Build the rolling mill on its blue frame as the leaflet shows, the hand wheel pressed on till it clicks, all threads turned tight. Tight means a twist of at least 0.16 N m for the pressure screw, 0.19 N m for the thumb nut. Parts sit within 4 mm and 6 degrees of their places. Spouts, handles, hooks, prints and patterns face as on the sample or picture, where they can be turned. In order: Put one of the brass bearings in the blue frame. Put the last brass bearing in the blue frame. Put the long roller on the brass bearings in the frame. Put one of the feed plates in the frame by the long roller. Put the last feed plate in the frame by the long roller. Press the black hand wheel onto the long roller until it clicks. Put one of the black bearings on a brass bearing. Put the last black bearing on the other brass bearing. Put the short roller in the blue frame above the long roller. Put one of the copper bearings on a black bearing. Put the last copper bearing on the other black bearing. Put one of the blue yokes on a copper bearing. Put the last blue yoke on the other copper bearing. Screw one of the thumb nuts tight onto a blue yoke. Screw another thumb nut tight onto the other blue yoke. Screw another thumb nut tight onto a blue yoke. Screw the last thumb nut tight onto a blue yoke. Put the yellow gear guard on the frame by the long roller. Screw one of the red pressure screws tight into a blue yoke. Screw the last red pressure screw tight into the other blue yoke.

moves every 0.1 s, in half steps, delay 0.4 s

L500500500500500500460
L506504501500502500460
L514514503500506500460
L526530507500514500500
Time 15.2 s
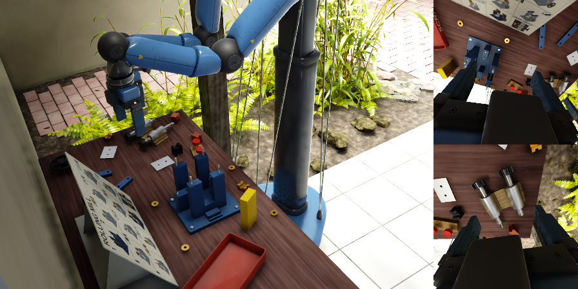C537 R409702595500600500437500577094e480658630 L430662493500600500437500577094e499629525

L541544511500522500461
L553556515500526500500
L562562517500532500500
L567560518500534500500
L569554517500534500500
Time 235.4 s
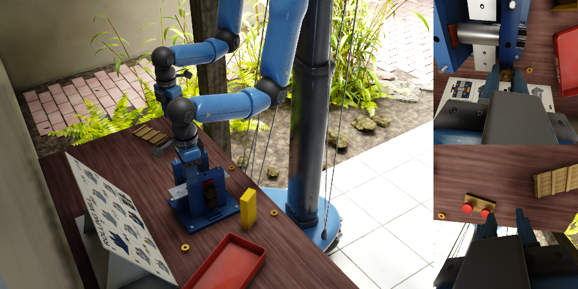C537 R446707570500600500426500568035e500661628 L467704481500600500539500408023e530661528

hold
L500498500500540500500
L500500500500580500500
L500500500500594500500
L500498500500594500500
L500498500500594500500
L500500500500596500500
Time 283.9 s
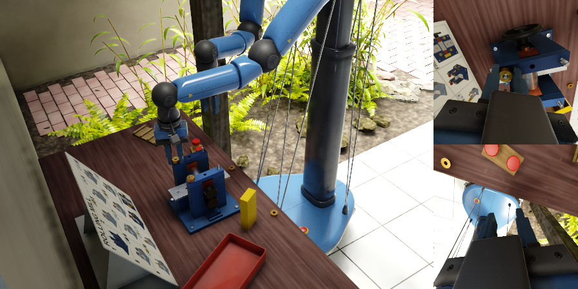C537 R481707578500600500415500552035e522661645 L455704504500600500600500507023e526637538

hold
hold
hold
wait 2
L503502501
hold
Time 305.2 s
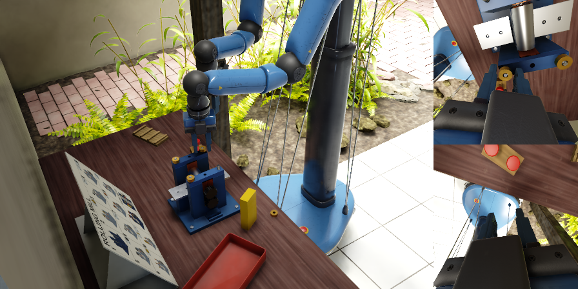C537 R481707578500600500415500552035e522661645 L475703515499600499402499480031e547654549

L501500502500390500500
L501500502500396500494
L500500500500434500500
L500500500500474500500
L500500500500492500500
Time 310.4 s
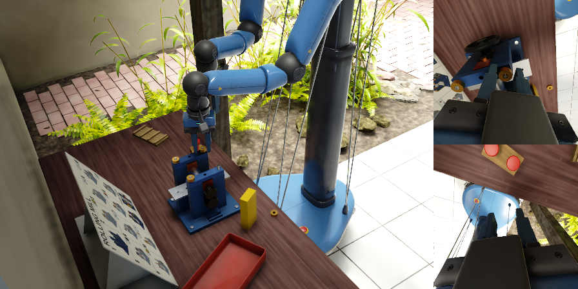C537 R481707578500600500415500552035e522661645 L475703515500600500599500512030e547654549

L500500500500390500500
L500500500500390500500
L500498500500390500500
L500498500500390500500
L500500500501392502500
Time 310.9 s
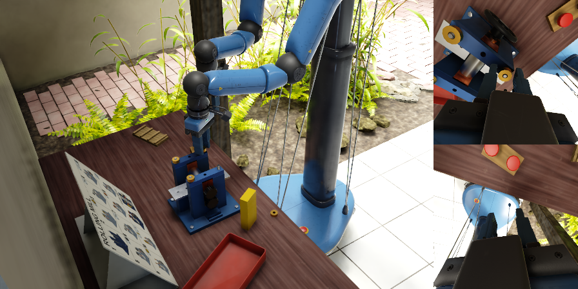C537 R481707578500600500415500552035e522661645 L475703515499600500540500592030e548654549

L500500500501392502500
L500500500503390501500
L500498500502390499500
L500498500500390500500
L501500502500390500500
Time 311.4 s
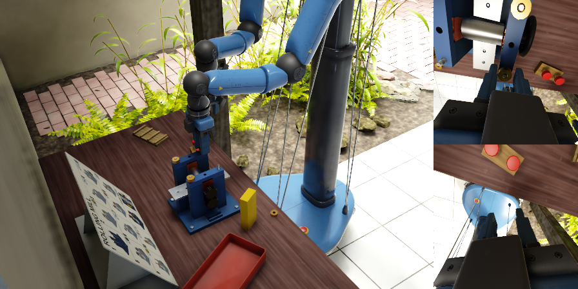C537 R481707578500600500415500552035e522661645 L475703515499600499441500581030e548654549

L501500502500390500500
L500500500501390502500
L500500500501390502500
L502500499502390499500
L500498500502392499500
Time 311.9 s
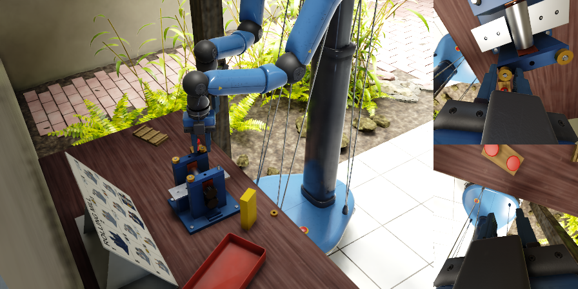C537 R481707578500600500415500552035e522661645 L475703515500600499401500490030e547654549

L500498500500392500500
L500500500500390500500
L501500502500396500494
L501498502500432500500
L500498500500474500500
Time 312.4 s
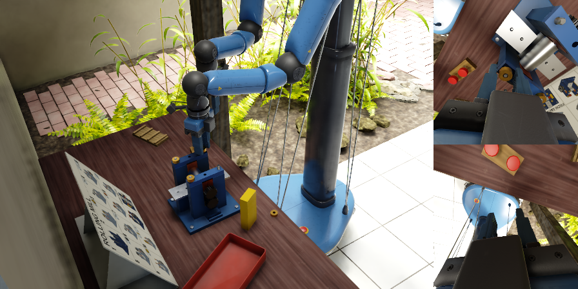C537 R481707578500600500415500552035e522661645 L475703515500600500458500409030e547653549

L500500500500494500494
hold
L501500502500500500494
hold
hold
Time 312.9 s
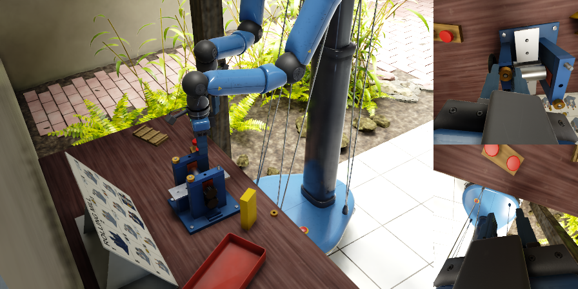C537 R481707578500600500415500552035e522661645 L475703515500600500519500402024e547653549

hold
L501500502500546500500
L501500502500594500500
L501500502500610500500
L501500502498608501500
L500500500498608501500
L500500500500610500500
L500500500500610500500
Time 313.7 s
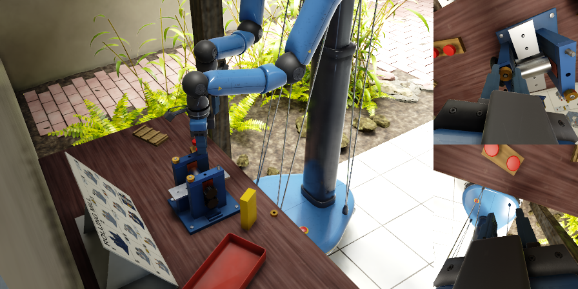C537 R481707578500600500415500552035e522661645 L475703515500600500485500401023e547654549

L500500500498610501500
L500500500498610501500
L498500501498610501500
L498500501498610501500
L498500501498610501500
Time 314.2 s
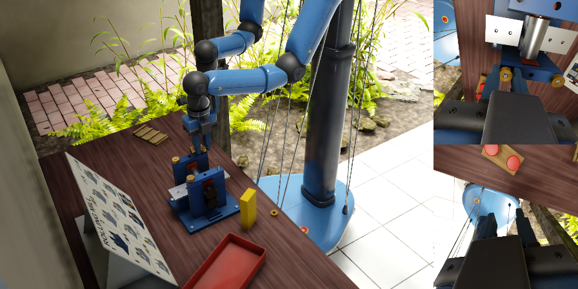C537 R481707578500600500415500552035e522661645 L475703515499600500407499462023e547654549

L500500500500610500500
L500500500500610500500
L498500501497610499500
L498500501498610501500
L498500501500610500500
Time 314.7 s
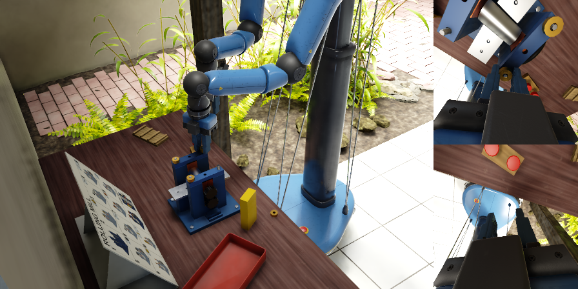C537 R481706578500600500415500552035e522661645 L475703515499600500421499561023e548654549

L498500501500610500500
L499500503498610501500
L499500503498610501500
L499500503500610500500
L499500503500610500500
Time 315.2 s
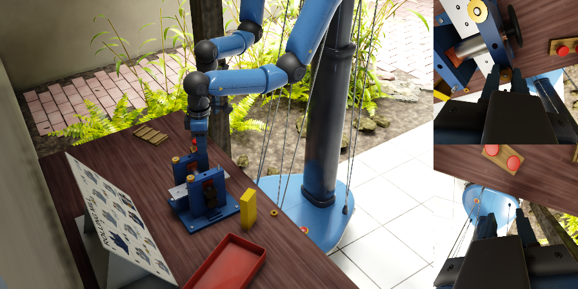C537 R481706578500600500415500552035e522661645 L475703515499600500513500599023e547654549

L499500503498610501500
L499500503498610501500
L499500503498610501500
L499500503500604500510
L499500503500572500507
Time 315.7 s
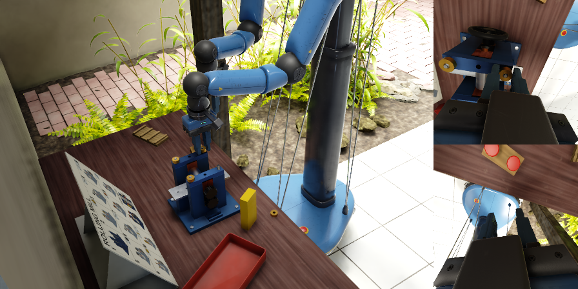C537 R481707577500600500415500552035e522661645 L475703515499600501592500539023e547654549

L499500503500536500500
L499500503500510500500
L500498500500486500500
L502498499500446500500
L502500499500410500500
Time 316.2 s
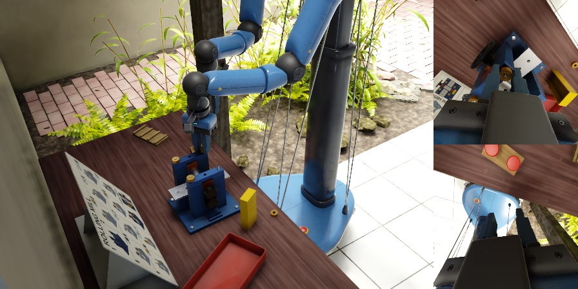C537 R481707578500600500415500552035e522661645 L475703515500600500587500450023e547654549

L500500500500394500500
L500500500501390502500
L500500500501390502500
L500500500502390499500
L500498500502390499500
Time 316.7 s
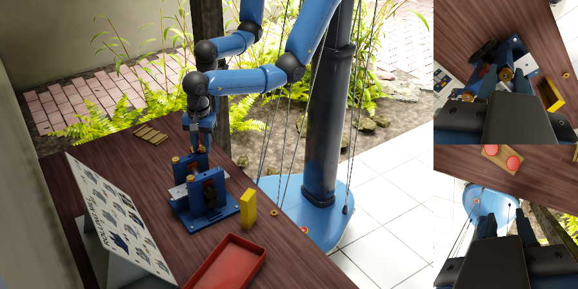C537 R481707578500600500415500552035e522661645 L475703515500600500598500480030e547654549

L500498500500390500500
L500500500500390500500
L501500502500390500500
L501500502500390500500
L500500500501390502500
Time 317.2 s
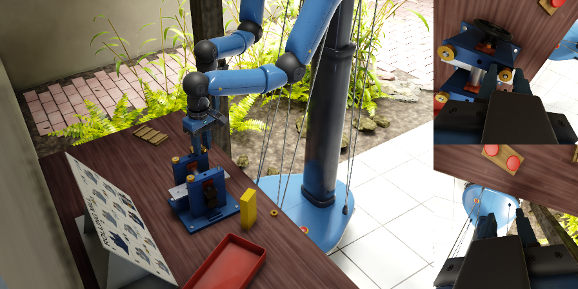C537 R481707578500600500415500552035e522661645 L475703515499600501567500575030e547654549

L500500500501390502500
L500498500502390499500
L500498500502392499500
L500500500501390502500
L500500500501390502500
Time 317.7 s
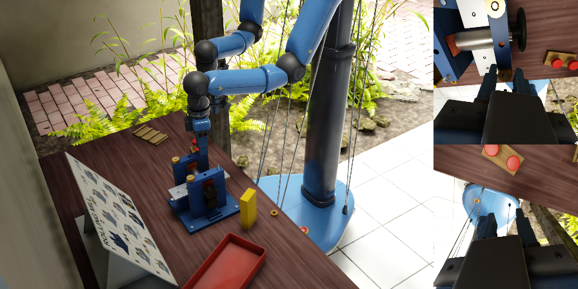C537 R481707578500600500415500552035e522661645 L475703515499600500469500595030e548654549

L502498499500390500500
L502498499500390500500
L501500502500390500500
L501500502503390501500
L500500500503392501500
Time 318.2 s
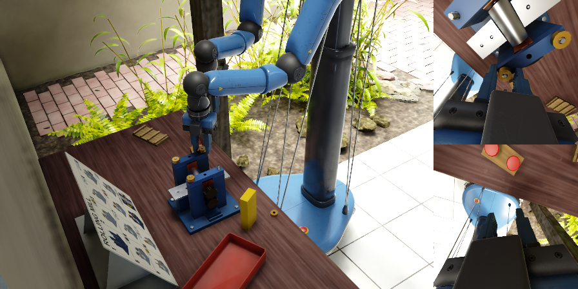C537 R481707578500600500415500552035e522661645 L475703515499600500402499521030e548654549

L500500500500392500500
L500500500500390500500
L500498500500390500500
L500498500500398500494
L501500502500434500500
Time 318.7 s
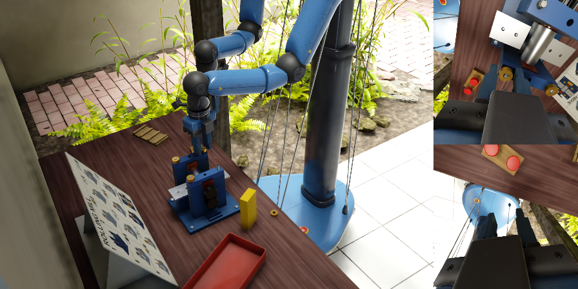C537 R481707578500600500415500552035e522661645 L475703515499600500432500426030e547654549

L500500500500472500500
hold
hold
L501500502500500500494
hold
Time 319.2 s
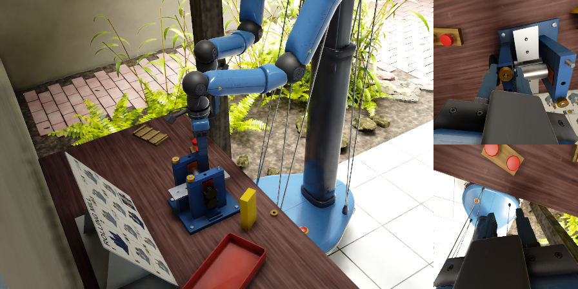C537 R481707578500600500415500552035e522661645 L475703515500600500516500401030e547654549

L501500502500500500494
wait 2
L501500502500546500500
L501500502500592500500
L501500502500608500500
L501500502500610500500
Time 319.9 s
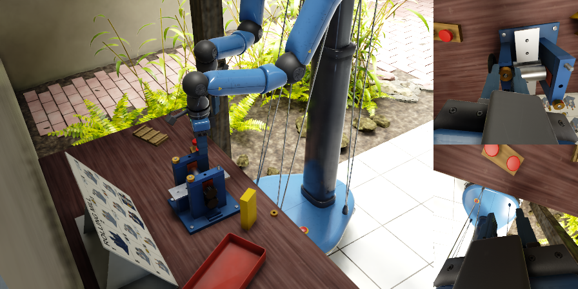C537 R481707578500600500415500552035e522661645 L475703515500600500520500402023e547654549

L501500502500610500500
L500500500498608501500
L500500500498608501500
L500500500498610501500
L500500500498610501500
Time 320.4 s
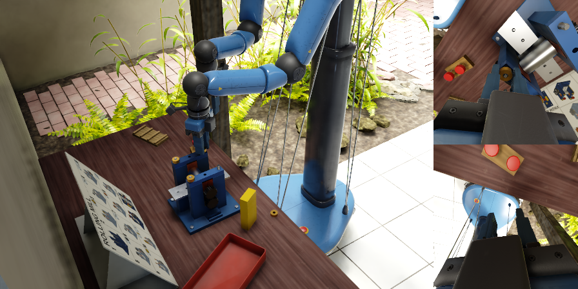C537 R481707578500600500415500552035e522661645 L475703515500600500447500415023e547654549

L500500500498610501500
L500500500498608501500
L498500501498608501500
L498500501500610500500
L498500501500610500500
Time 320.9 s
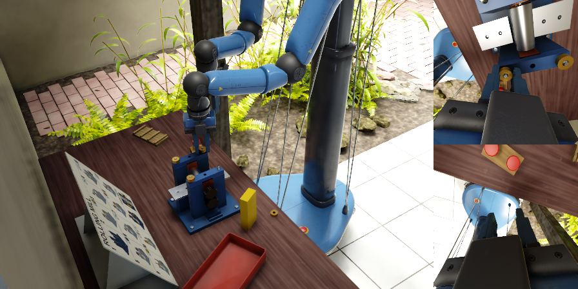C537 R481707578500600500415500552035e522661645 L475703515499600500400499502023e548654549

L498500501498608501500
L498500501498608501500
L498500501497610499500
L498500501497610499500
L498500501500610500500
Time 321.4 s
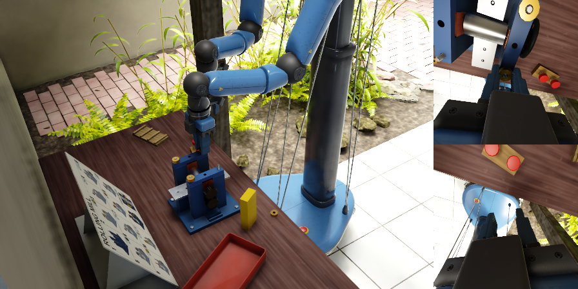C537 R481706578500600500415500552035e522661645 L475703515499600500451499587023e548654549

L499500503500610500500
L499500503498610501500
L499500503498608501500
L499500503500608500500
L499500503500610500500
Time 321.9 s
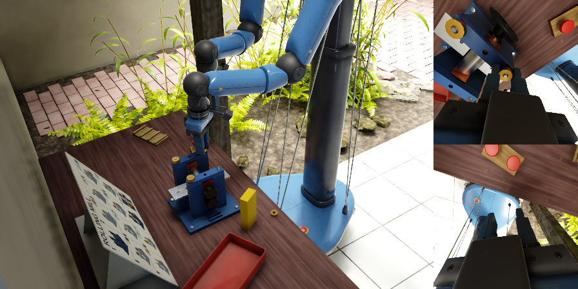C537 R481707578500600500415500552035e522661645 L475703515499600500550500587023e547654549

L499500503498610501500
L499500503498602501500
L499500503500564500500
hold
hold
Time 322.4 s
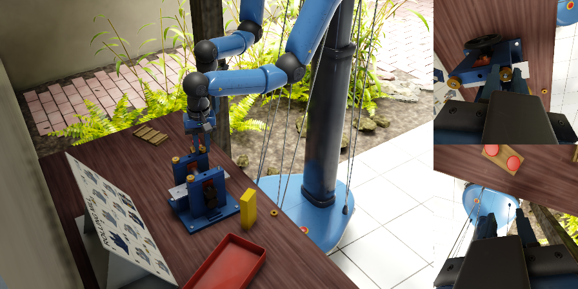C537 R481707578500600500415500552035e522661645 L475703515499600501600501501023e547654549

L500500500500500500504
hold
hold
L498500501500532500500
L500500500500560500500
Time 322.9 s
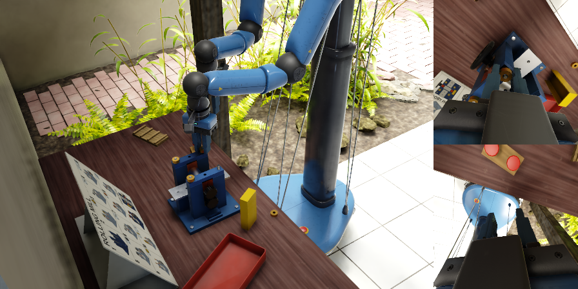C537 R481706578500600500415500552035e522661645 L475703515500600500589500454022e547654549

L498500501500544500500
hold
L498500501500502500500
hold
L498500501500502500510
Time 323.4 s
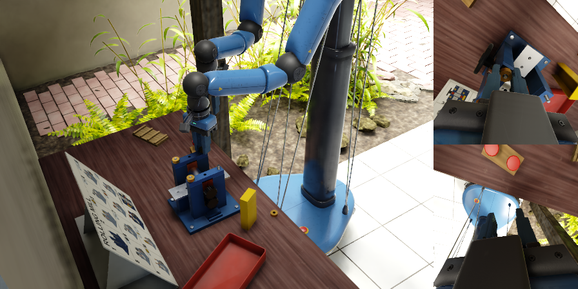C537 R481706578500600500415500552035e522661645 L475703515500600500576500435022e547654549

L498500501500508500509
L498500501500514500500
L500500500500504500500
L500500500500486500500
L500500500500454500500
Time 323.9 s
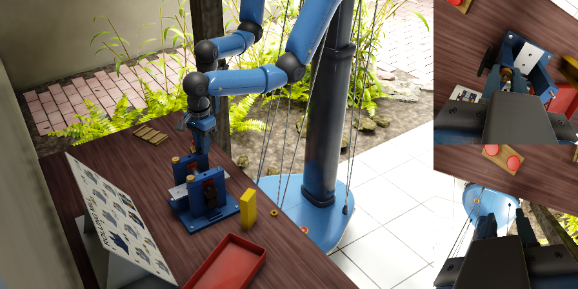C537 R481706578500600500415500552035e522661645 L475703515500600500570500429022e547654549

L500498500500424500500
L502498499500410500500
L500500500500412500494
L500500500500442500500
L500500500500476500494
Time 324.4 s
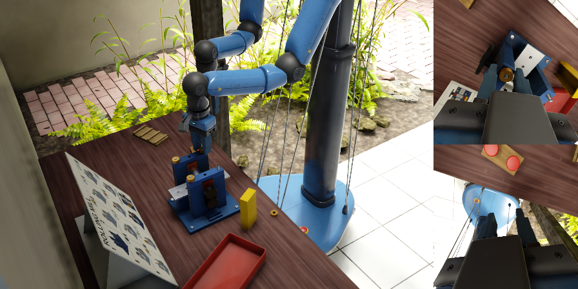C537 R481707578500600500415500552035e522661645 L475704515500600500583500444031e547654549

hold
L500500500500500500494
hold
hold
L500500500500528500500
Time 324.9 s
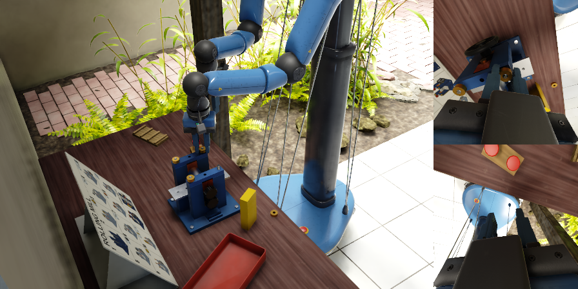C537 R481707578500600500415500552035e522661645 L475703515500600500600500493022e547654549

L500500500500550500500
L500498500500536500500
hold
hold
hold
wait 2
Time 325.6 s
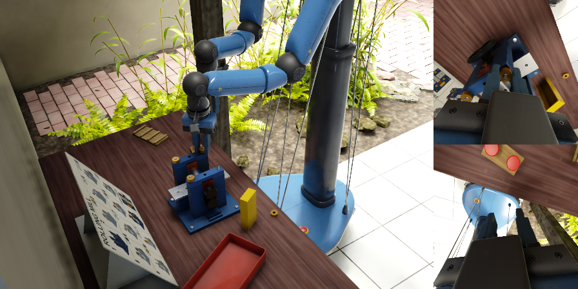C537 R481707578500600500415500552035e522661645 L475704515500600500595500470022e547654549

hold
hold
L498498501500534500500
L498498501500562500500
L498498501500544500500
L498498501500516500500
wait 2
L498498501500532500500
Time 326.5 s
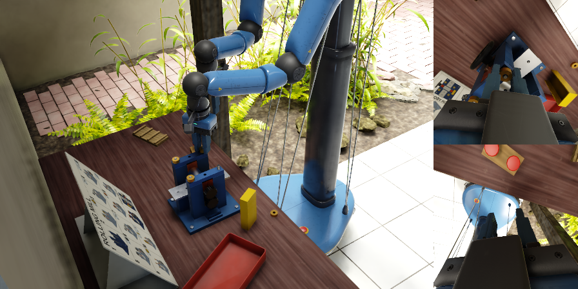C537 R481706578500600500415500552035e522661645 L475704515500600500586500448022e547654549

L498498501500560500500
L498498501501544502500
L498498501501516502500
hold
hold
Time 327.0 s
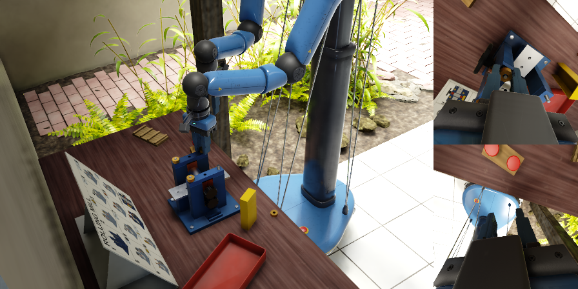C537 R481707578500600500415500552035e522661645 L475704515500600500576500435022e547653549

L498498501500508500510
L498498501500514500509
L498498501500506500500
L498498501501488502500
L500500500501450502500
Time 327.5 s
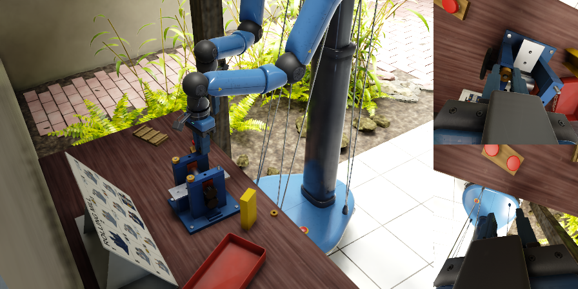C537 R481707578500600500415500552035e522661645 L475704515500600500561500421022e547654549

L502500499500416500500
L502500499500402500500
L501500502500400500500
L501500502500398500500
L500498500502398499500
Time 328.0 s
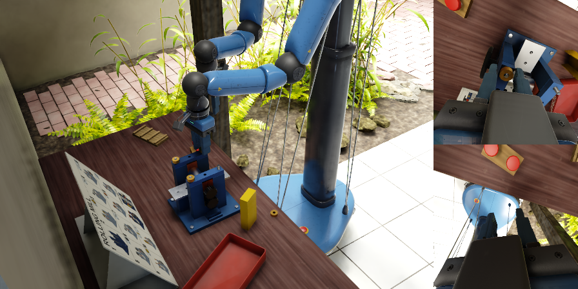C537 R481707578500600500415500552035e522661645 L475703515499600501570501429031e547653549

L500498500502398499500
L500500500500398500500
L500500500500400500500
L500500500500400500500
L500498500500398500500
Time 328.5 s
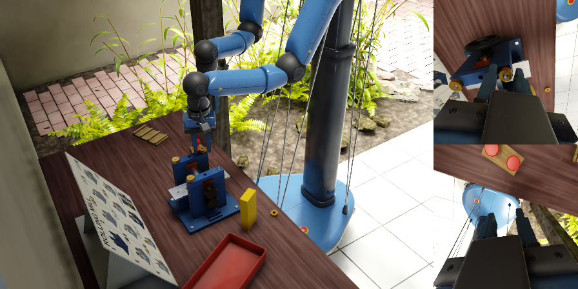C537 R481707578500600500415500552035e522661645 L475703515499600500599501515031e547654549

L501500502501398502500
L501500502501398502500
L500500500502398499500
L500498500502398499500
L500498500500398500500
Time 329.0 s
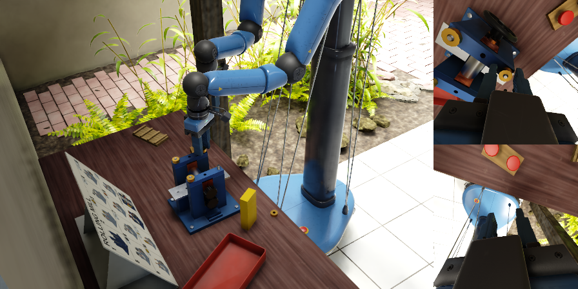C537 R481707578500600500415500552035e522661645 L475703515499600500544500590031e547654549

L500500500500398500500
L500500500500400500500
L500500500501400502500
L500498500501398502500
L502498499500398500500
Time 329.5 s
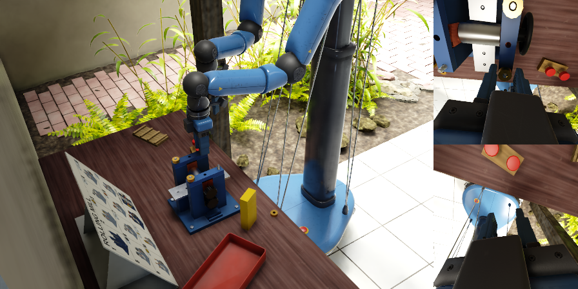C537 R481707578500600500415500552035e522661645 L475703515499600500450500587031e548654549

L500500500500398500500
L501500502502398499500
L500500500503406501494
L500500500500438500500
L500500500500474500500
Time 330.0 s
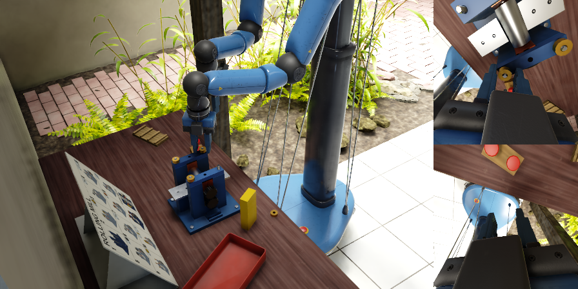C537 R481707578500600500415500552035e522661645 L475703515499600499400499509031e547654549

L500498500
L500498500500500500494
hold
L500500500498500501494
hold
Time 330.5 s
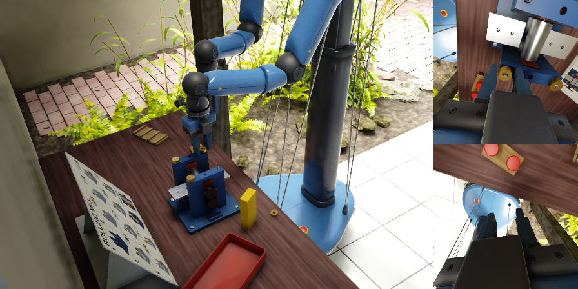C537 R481707578500600500415500552035e522661645 L475703515500600500416500445025e547654549

hold
hold
hold
hold
hold
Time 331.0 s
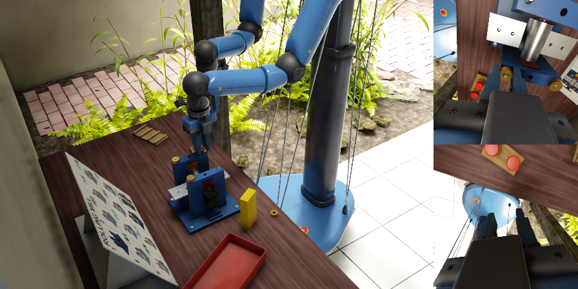C537 R481707578500600500415500552035e522661645 L475703515500600499417499445022e547654549

L500502500500538500500
L500502500500574500500
L500502500500586500500
L500502500500588500500
L500502500500590500500
L500500500500590500500
L498500501500590500500
L498500501498582501500
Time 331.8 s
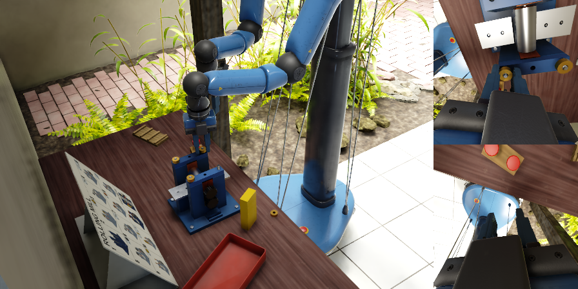C537 R481706578500600500415500552035e522661645 L475703515499600500400499492023e547654549

L498500501498550501500
L498500501500520500504
hold
hold
hold
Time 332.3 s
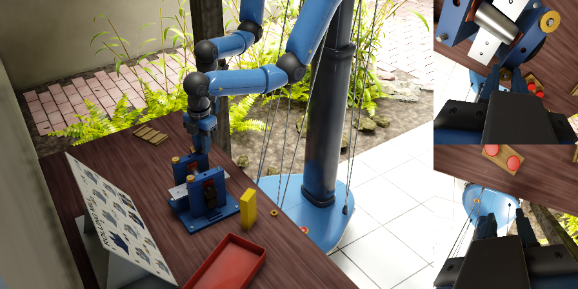C537 R481707578500600500415500552035e522661645 L475704515499600500423499563023e548654549

hold
hold
hold
L498500501500502500510
L498500501500502500509
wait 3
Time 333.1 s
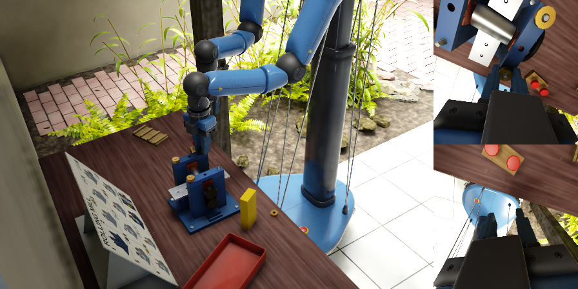C537 R481706578500600500415500552035e522661645 L475704515499600500425500567023e548654549

hold
hold
hold
L500488500
L502474499500498500508
